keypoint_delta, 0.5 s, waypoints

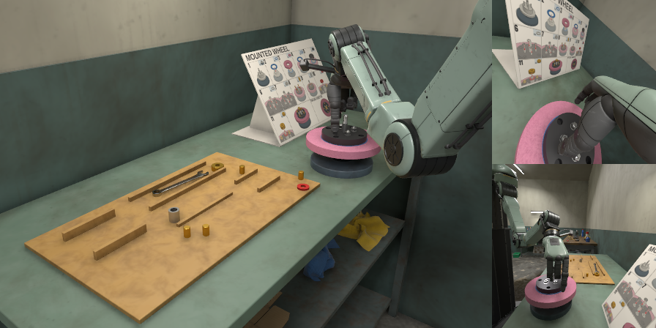R 249 373 1132, 1 100 4, 29 -4 96, 63, tips 17 -1 148, 20 110 150, 8 53 90, -13 49 79. Base. Camera 493, 0 41 91, 100 0 0

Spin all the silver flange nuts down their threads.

R506500520501500507499500493t504508501m500500500r500500500 B500500500
